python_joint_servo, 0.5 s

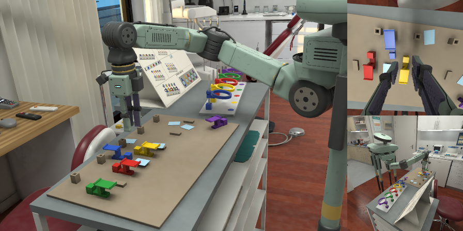R joints 2 108 -78 91 108 -102 -113, 590 371 108, 1 -1 -100, 42 -91 1, 28. Torso joints 616. Base. Camera -137 894 468, 67 -64 -37, -71 -70 -7
arm.servo_j([0.043, 1.883, -1.361, 1.582, 1.886, -1.772, -1.975])
arm.gripper.move(0.028)
torso.move(0.616)
base.move(0.000, 0.000, 0.000)

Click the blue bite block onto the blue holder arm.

arm.servo_j([-0.039, 1.851, -1.406, 1.575, 1.849, -1.728, -1.930])
